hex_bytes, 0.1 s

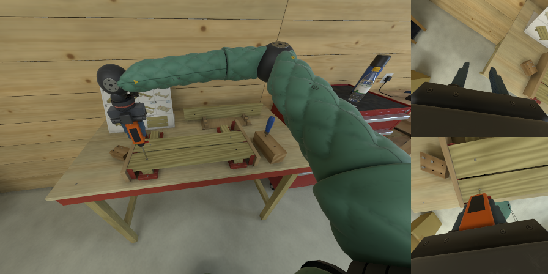R -271 339 432, 0 100 2, 97 -1 23, 42. L -715 249 250, -25 84 48, 88 -1 48, 46. Base. Head -9 39. Camera 552, 0 63 77, 100 0 0

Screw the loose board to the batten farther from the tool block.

7FB804803800800800B54800800800800800800955800800800800800
